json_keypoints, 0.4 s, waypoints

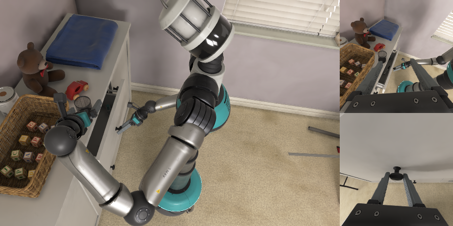R 369 -53 92, 63 40 -66, 11 -90 -43, 38. L 366 185 585, 22 -82 -52, -86 -41 29, 80. Camera 58 597 1199, 5 -61 -79, -97 -22 10
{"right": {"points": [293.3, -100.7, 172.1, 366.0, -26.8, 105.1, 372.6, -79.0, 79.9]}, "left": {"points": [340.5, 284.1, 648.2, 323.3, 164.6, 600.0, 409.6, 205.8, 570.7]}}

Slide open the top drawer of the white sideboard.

{"right": {"points": [147.5, -120.1, 174.9, 220.8, -50.0, 106.3, 226.2, -93.2, 85.0]}, "left": {"points": [339.5, 283.8, 648.7, 322.5, 164.3, 600.3, 408.7, 205.6, 571.2]}}
